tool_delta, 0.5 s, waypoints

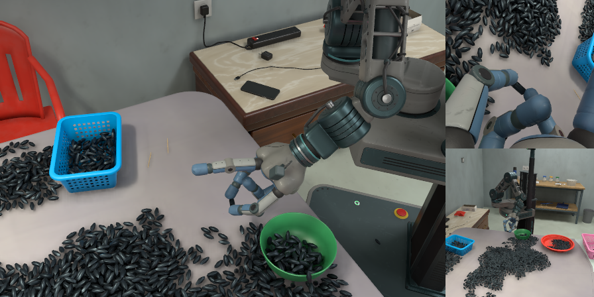R 24 679 575, -73 67 -13, -18 0 98, 19, tips 0 -17 159, 124 0 138, 0 21 158, 23 0 98. Camera 1488, 0 68 73, 100 0 0

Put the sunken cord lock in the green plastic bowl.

R440416452527504476485t500503499i500500500m500496499r500500500
